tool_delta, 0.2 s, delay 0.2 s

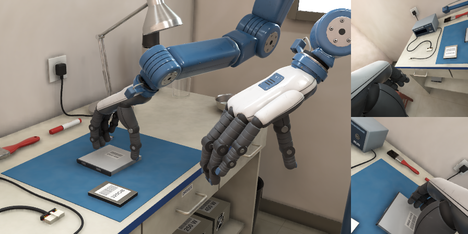R -147 507 1103, 0 100 -1, -85 0 53, 106, tips 21 3 177, 30 130 178, 6 131 178, -18 131 173, -39 133 153. L 153 365 740, 0 100 0, 97 0 24, 136, tips 21 15 175, 30 -148 177, 6 -149 178, -18 -150 173, -40 -147 146. Camera 562, 1 35 94, 100 -3 0

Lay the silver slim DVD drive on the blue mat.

R500500493500500500499t500501500i500499501m500500500r500500500l500500500 L500500500500500500500
